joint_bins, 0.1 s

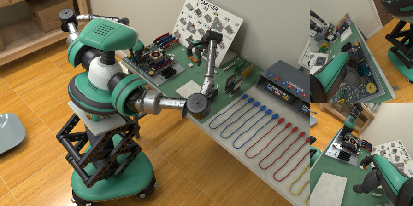R joints 125 65 -79 100 124 -84 -33, 491 -204 1031, 0 0 -100, 25 97 0, 70, tips 15 4 124, 23 89 125, 7 89 125, -10 41 67, -21 39 60. L joints -32 102 57 134 124 -59 -41, 372 146 884, 1 -1 -100, -4 100 -1, 17, tips 16 -24 124, 16 -68 125, 6 -45 63, -11 -43 56, -22 -42 51. Torso joints 127. Base. Camera -412 -952 1964, 43 51 -74, 76 -65 -1

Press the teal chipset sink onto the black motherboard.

128 128 128 128 128 128 128 185 128 128 128 128 128 128 128 128 128 128 128 128 128 128 128 129 127 128 128 128 127 127 7 128 128 128 128 128 128 128 128 128 128 128 128 128 128 128 128 128 128 128
